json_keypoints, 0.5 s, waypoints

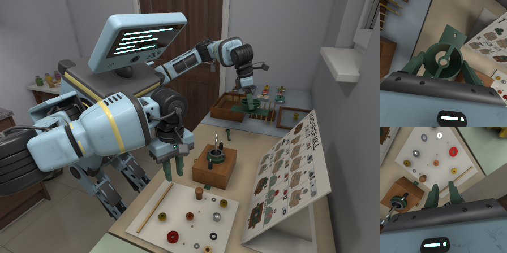R 466 -252 181, 0 0 -100, -50 -87 0, 25. L 583 251 222, 26 6 -96, 24 -97 0, 88. Base. Camera 704 -645 577, -37 80 -48, 91 41 -3
{"right": {"points": [466.4, -251.8, 301.3, 477.5, -232.2, 181.3, 455.1, -271.2, 181.3]}, "left": {"points": [551.8, 243.3, 338.0, 595.4, 198.6, 222.3, 569.6, 303.0, 222.2]}, "base": [0.0, 0.0, 0.000]}

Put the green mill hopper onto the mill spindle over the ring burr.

{"right": {"points": [466.4, -252.5, 301.7, 477.5, -232.9, 181.7, 455.2, -271.9, 181.7]}, "left": {"points": [514.2, 133.5, 347.3, 512.7, 75.5, 231.6, 567.2, 155.8, 231.4]}}
